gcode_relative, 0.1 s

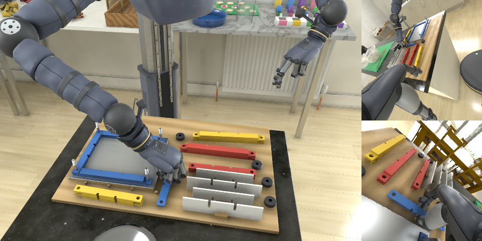R 473 -314 27, 0 0 -100, 71 71 0, 14, tips 15 31 124, 24 60 125, 6 61 125, -10 40 63, -21 39 57. L 439 180 147, 0 0 -100, 5 100 0, 96, tips 15 12 123, 24 -105 124, 6 -106 125, -10 -40 67, -21 -39 60. Base. Camera 930 -574 635, -65 43 -62, 56 83 -2

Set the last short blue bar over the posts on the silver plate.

T1 G91 G1 X0.1 Y0.2 Z3.6 A0.0 B0.0 C0.0 S0.4
T1 M100 (little) 0.0 -0.5 -0.9
